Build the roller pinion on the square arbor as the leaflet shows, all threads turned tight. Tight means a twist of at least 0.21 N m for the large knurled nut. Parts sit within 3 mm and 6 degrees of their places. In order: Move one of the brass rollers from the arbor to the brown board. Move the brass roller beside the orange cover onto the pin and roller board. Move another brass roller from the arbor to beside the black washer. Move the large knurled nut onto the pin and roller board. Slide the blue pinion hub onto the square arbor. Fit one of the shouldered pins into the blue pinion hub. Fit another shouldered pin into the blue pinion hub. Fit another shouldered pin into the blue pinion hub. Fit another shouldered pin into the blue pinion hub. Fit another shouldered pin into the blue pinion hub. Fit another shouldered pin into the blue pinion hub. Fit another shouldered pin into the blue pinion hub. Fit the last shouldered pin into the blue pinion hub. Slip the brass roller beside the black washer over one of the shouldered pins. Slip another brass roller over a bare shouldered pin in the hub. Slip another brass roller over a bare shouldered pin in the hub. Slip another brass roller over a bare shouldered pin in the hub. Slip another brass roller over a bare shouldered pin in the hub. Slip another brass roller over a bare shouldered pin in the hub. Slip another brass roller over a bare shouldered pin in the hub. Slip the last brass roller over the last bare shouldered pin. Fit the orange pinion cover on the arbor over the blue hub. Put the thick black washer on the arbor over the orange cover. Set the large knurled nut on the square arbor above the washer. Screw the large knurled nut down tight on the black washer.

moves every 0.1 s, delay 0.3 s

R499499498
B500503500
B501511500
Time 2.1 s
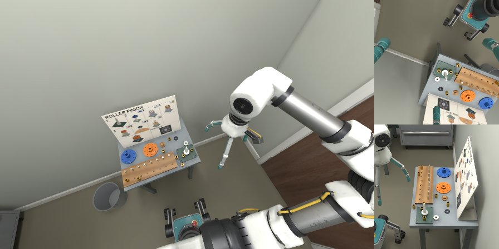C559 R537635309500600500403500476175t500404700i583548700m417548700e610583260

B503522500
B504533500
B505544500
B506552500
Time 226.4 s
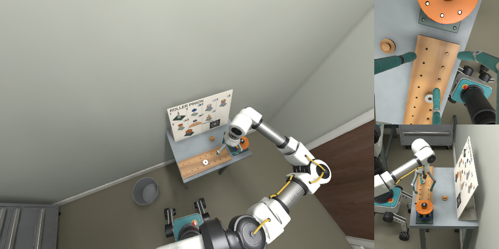C559 R554704328500600500518500402076t500456700i539522700m461522700e629653287

R465502482500468500500t500506500i495498500m505498500e485500519
R465503482500469500500t500501500i499500500
R466505483500470501500t500506498i494496498m506496498
R467509483500472501500t500501500i498498500m502498500
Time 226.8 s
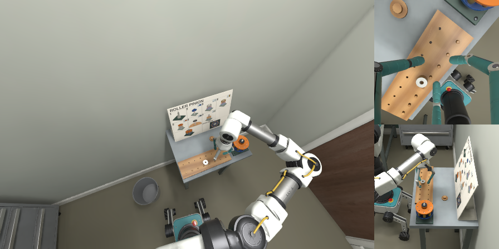C559 R543705323501600500553500415048t500471700i526515700m473515700e624654294

R470515484500474501500t500504499i496497499m504497499
R473519486500476500500t500498501i501501501m499501501
R481523489500481500500
R489523494500486500500
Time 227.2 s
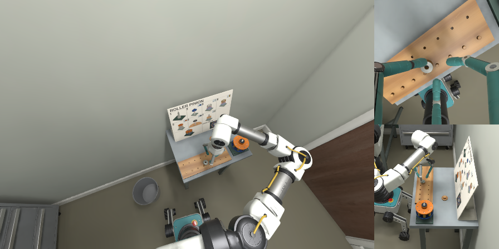C559 R533708318500600501577501436041t500473699i524513699m476513699e617655301

R495517496
R498509498
R499503498500499500500
hold
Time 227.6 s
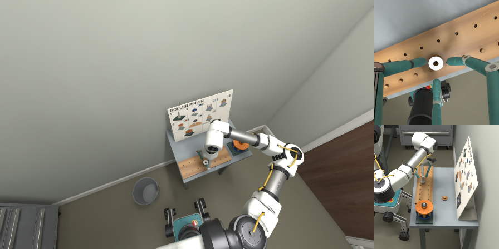C559 R528715315500600500587500451043t500472700i524514700m476514700e614658304

R499499499
hold
R499502499
R499509499
R500515499
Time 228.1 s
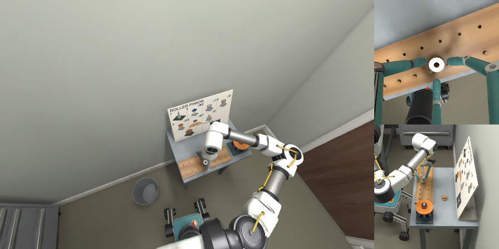C559 R528716315500600500588500452043t500472700i524514700m476514700e614659304

R500518499
R500515499
hold
hold
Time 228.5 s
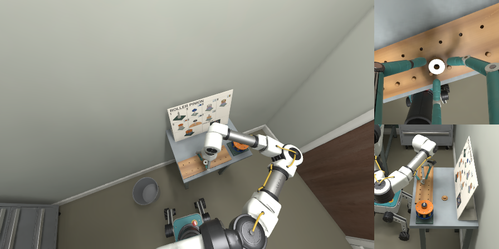C559 R528720315500600500588500452043t500472700i524514700m476514700e615660303

hold
hold
Rt500503500i497498500m503498500
Rt500505500i496497500m505497500
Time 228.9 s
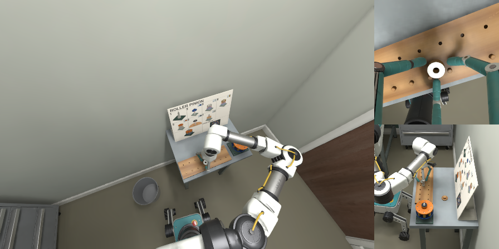C559 R528723315500600500588500452043t500472700i524514700m476514700e615661303

Rt500505500i496497500
Rt500505500i495498500m505497500
Rt500505500i495498500m505497500
Rt500505500i495498500m505497500
Rt500503499i497498499m503498499
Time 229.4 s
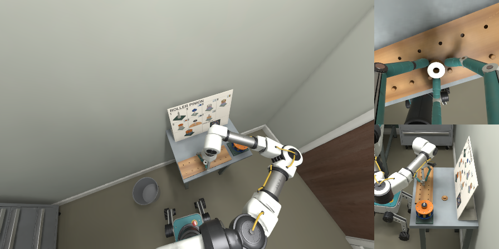C559 R528723315500600500588500452031t500478700i519511700m481511700e615661303

Rt500507497i491494496m510494496
Rt500513496i484490494m516491494
Rt500514495i483490493m518490493
R499497499500499500500
R503490501500496500500m516489494
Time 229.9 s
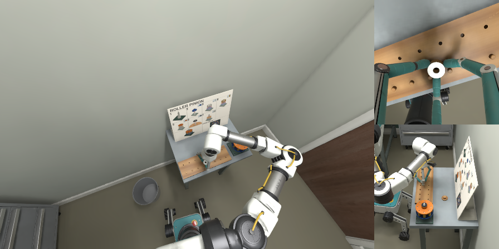C559 R528723315500600500588500452026t500480699i517510699m484510700e615661303

R509482504500491500500m516488493
R522476511500479500500
R534474516500468500500e526486474
R541475519500459500500
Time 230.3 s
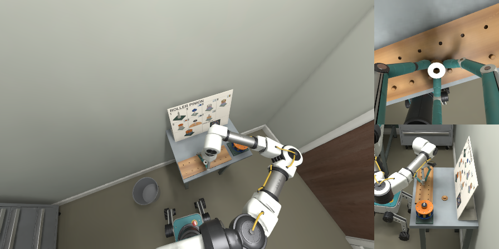C559 R529722315500600500589500454025t500481699i516510699m484510699e616660302

R542477520500455500500
R540480519500453500500
R538481518500453499500
R537482517500453499500
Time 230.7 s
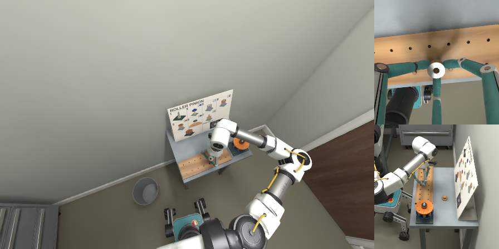C559 R539714321499600500599501487025t500481699i516510699m484510699e624656294

R535482517501453500500
R535482517500453500500
R535482516500453500500
R535482517500453499500
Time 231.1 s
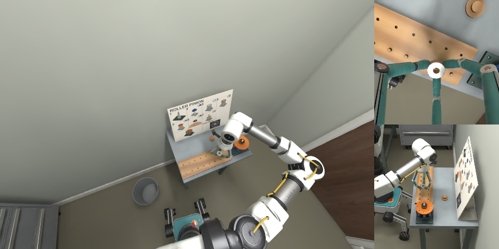C559 R552708327500600500593500538025t500481699i516510699m484510699e629655287

R536482517501453499500
R537482518501453499500i484489494
R539481518500453500500
R542481520500453500500e506494489
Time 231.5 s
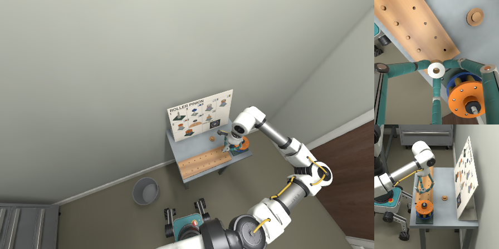C559 R563703333500600499561501579025t500481699i516510699m484510699e632654282

R543481521500456500500e506494489
R537487518500464499500
R528494513501474499500
R516499507501485499500
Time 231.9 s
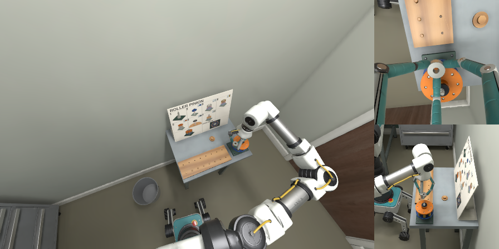C559 R576697339499600499514501599025t500481699i516510699m484510699e635652278

hold
R502499500
hold
hold
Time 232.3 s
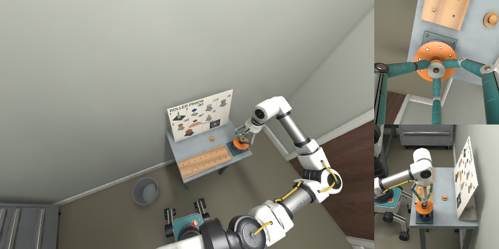C559 R585696344500600500486500599025t500481699i516510699m484510699e635651276

R499498498500500500500
R499500498
R499503499
R499505499t500513497i484489494m516488493
R499506499
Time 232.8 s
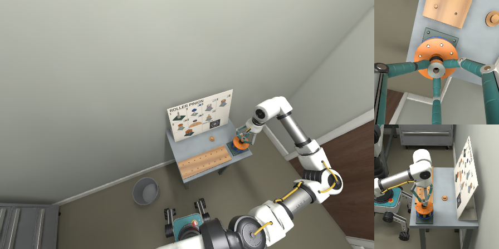C559 R585696344500600500484500599025t500481699i516510699m484510699e635651276

R499506499
R499505498
R499503498
R499501498
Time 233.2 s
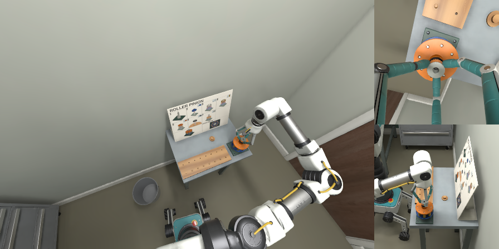C559 R585698344500600500484500599025t500480699i516509699m484509699e635652276

R499498498
hold
hold
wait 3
R499498498500508500500i485489494m515487494
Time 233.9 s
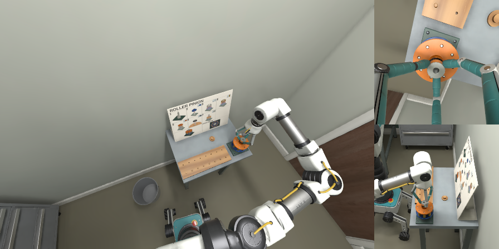C559 R585699344500600500484500599025t500481699i516509699m484509699e636652275

R499499499500518500500
R499499499500537500500
R499499498500553500500
R499499498500565500500
R499499498500570500500
R498499498500572500500
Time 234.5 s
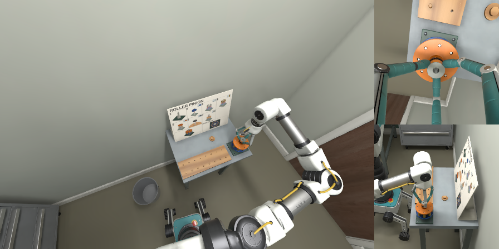C559 R585699344500600500508500600025t500480699i516509699m484509699e635652276

R498499498500573500500
R498499498500573500500
R498498499500572500500
R498498499500572500500
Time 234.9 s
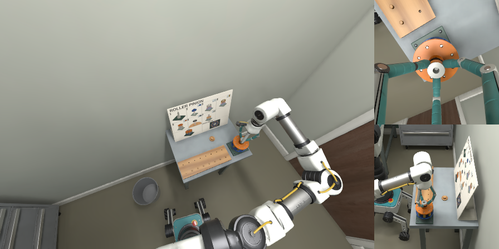C559 R585699344500600500575500566025t500481699i516509699m484509699e635652276

R498499499500572500500e502497497
R498499499501573500500
R498499499501573499500
R498499499500572499500
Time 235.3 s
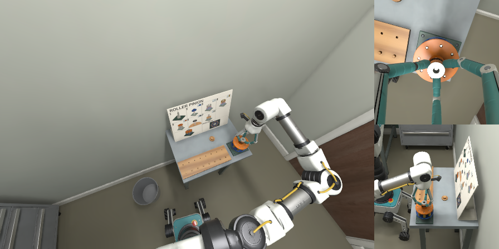C559 R585699344500600500600500492025t500481699i516509699m484510699e635653276

R497499500500572500500
R498499500500572500500
R498498500501573500500
R498499500500573500500
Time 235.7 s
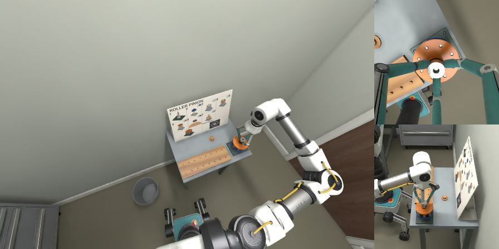C559 R585699344500600500563500422025t500481699i516509699m484509699e635652276

R498499500500573500500t500513496i484490494m514485493
R498499500500572500500
R498499500500572500500
R499499500500572499500
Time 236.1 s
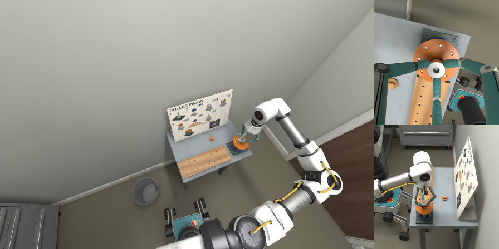C559 R585699344500600500488500401025t500481699i517509699m484510699e635653276

R499499500500573499500e501498499
R499499500500573500500
R499498500501573500500
R499499499501572500500
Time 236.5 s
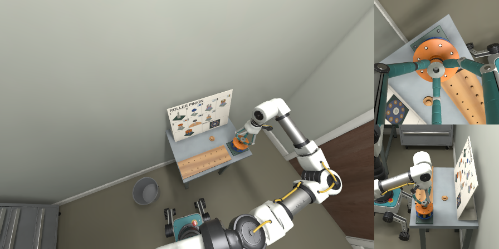C559 R585699344500600500420500440025t500480699i516509699m484509699e635653276

R499499499500571500500
R500499499500563500500
R500499499500553500500
R500498499500535500500
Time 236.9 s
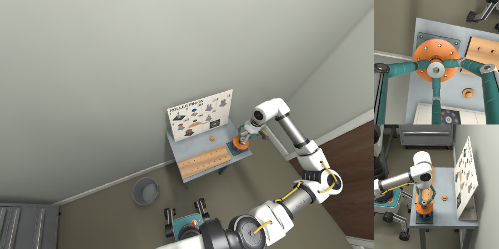C559 R585699345500600500401500516025t500480699i516509699m484509699e635652276

hold
hold
hold
hold
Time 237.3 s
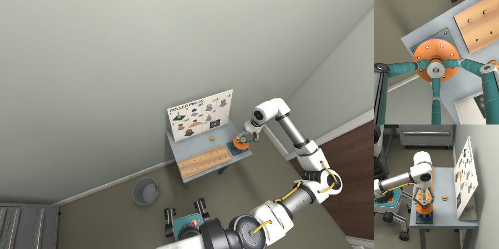C559 R585699345500600500424500565025t500480699i516509699m484509699e635653276

hold
Rt500507498i492495497m507493497
R499499499500499500500t500499500i500500501m500500501
R499499499500498500500i501500500m499500500
R499499499500496500500t500499500i501501500m499500500
R499499499500490500500t500498500i501501499m498501499
R499499498500481500500t500497500i502501500m498501500
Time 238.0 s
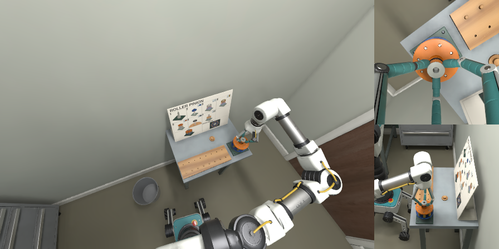C559 R585699345500600500426500567028t500479699i517510700m483510700e636653276

R499498498500464500500t500497500i503501500m497501500
R499498498500448500500m498501500
R499498499501437500500i502501500m498502500
R499499499501432500500e502498497
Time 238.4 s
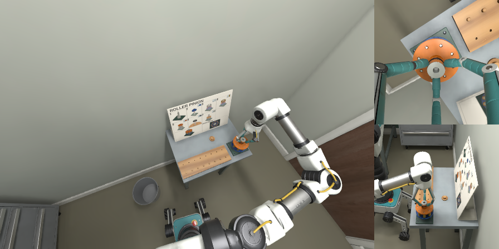C559 R585699345500600499418500557033t500476699i519511699m481510699e635653276

R499499499500430500500
R499499499500430500500
R499499499500430500500
R499498499500430500500
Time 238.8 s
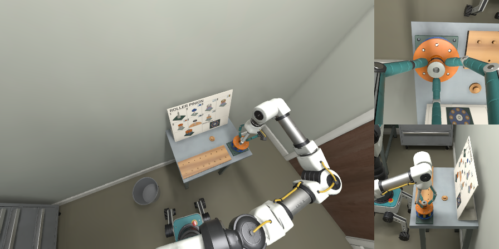C559 R585699344500600500400500493037t500475699i522512699m479512699e636652276

R499498498501429500500
R499498498500429500500
R499499498500429500500
R499499499500430500500
